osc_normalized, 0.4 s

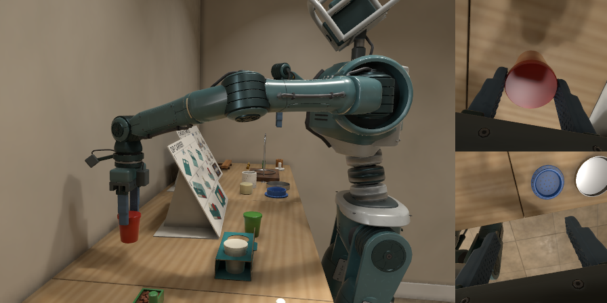R 231 -379 309, 0 0 -100, 1 -100 0, 76. L 601 273 114, 1 -1 -100, -1 -100 1, 54. Base. Camera 284 1067 384, 10 -99 -13, -99 -11 2

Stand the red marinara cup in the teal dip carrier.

[0.000, 0.000, 0.000, 0.000, 0.000, 0.000, -0.38, -0.447, -0.110, 0.153, -0.005, 0.008, -0.001, 0.06, 0.000, 0.000, 0.000]
